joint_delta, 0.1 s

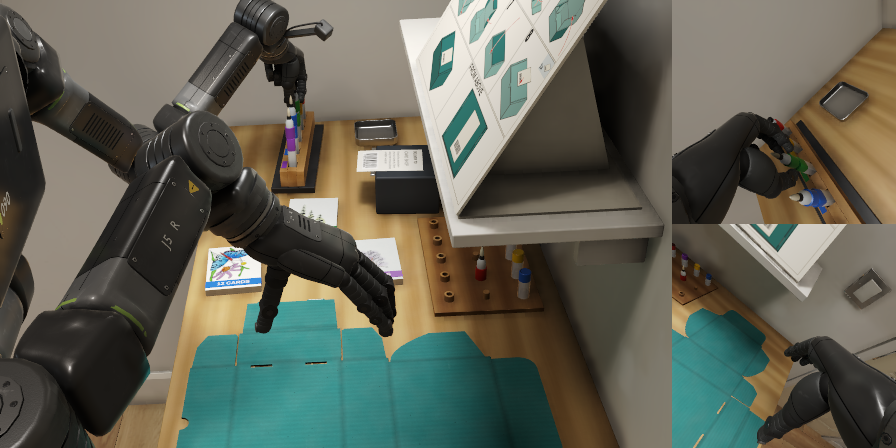R joints 90 60 -78 133 61 -87 72, 407 -200 261, 0 0 -100, 100 0 0, 96, tips 15 -12 123, 21 106 124, 4 106 125, -13 107 122, -28 104 102. L joints 28 25 32 92 -16 -96 30, 411 618 128, 1 0 -100, -27 -96 0, 22, tips 15 -28 124, 24 -65 125, 6 -66 125, -10 -40 65, -22 -40 59. Torso joints 313. Base. Camera 384 -882 807, 5 84 -54, 99 -9 -5

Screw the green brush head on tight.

L549483473451382457627492t500496500i500506500m500505500r500499501l500500500 B500500500
